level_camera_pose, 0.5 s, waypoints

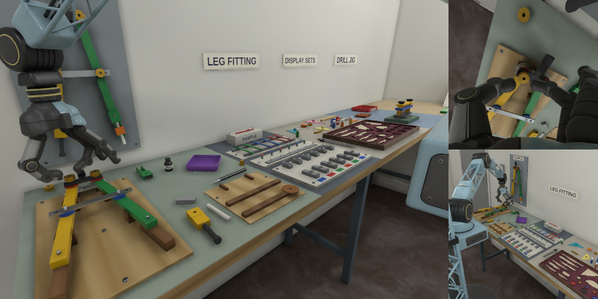R -387 226 514, 2 100 1, 48 -2 88, 26, tips 0 -26 158, 30 110 168, 0 23 160, -30 109 168. Camera 297, -1 33 95, 100 4 0
R403556378502600501548498588026t500500500i500500500m500500500r500500500

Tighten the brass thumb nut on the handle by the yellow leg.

R408556372499600502454498589027i500514490m500501500r500514490
